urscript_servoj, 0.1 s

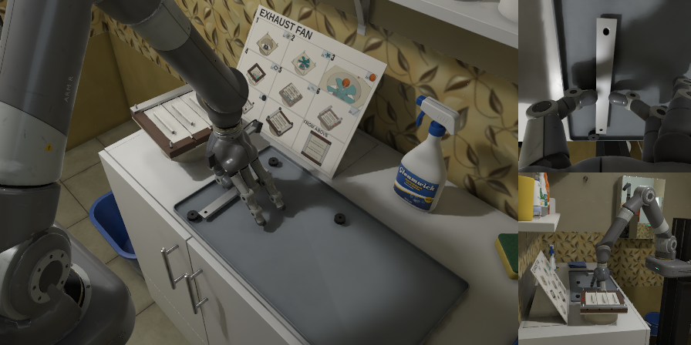R joints -21 35 -14 116 -1 36 87, 532 58 18, -1 -7 -100, -6 -100 7, 17, tips 0 -23 158, 30 116 164, 0 17 159, -30 113 166. Torso joints 781. Camera 26 -464 809, 53 47 -71, 65 -76 -2
servoj([-0.3729, 0.6112, -0.2488, 2.0236, -0.0188, 0.6331, 1.5162])
rq_move(227)
set_thumb([0.000, -0.023, 0.158])
set_index([0.030, 0.116, 0.164])
set_middle([0.000, 0.017, 0.159])
set_ring([-0.030, 0.113, 0.166])
set_torso([0.781])

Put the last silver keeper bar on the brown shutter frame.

servoj([-0.3823, 0.5838, -0.2594, 2.0255, -0.0351, 0.6639, 1.5125])
rq_move(252)
set_thumb([0.000, -0.019, 0.156])
set_index([0.030, 0.109, 0.169])
set_middle([0.000, 0.012, 0.158])
set_ring([-0.030, 0.106, 0.171])
